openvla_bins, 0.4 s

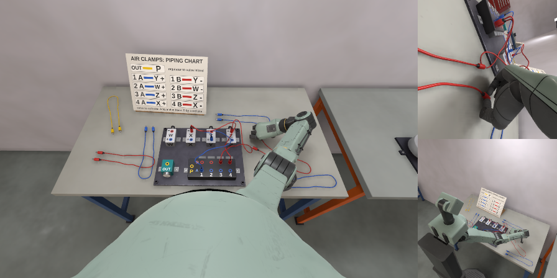R 263 -19 988, -6 8 99, -99 12 -7, 2, tips 22 40 128, 24 70 129, 8 52 88, -13 49 78. Base. Head 0 56. Camera 810, 0 -56 -83

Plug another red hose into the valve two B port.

128 127 127 128 128 128 0 127 131 127 128 124 126 128 128 126 128 128 126 128 128 128 128 128
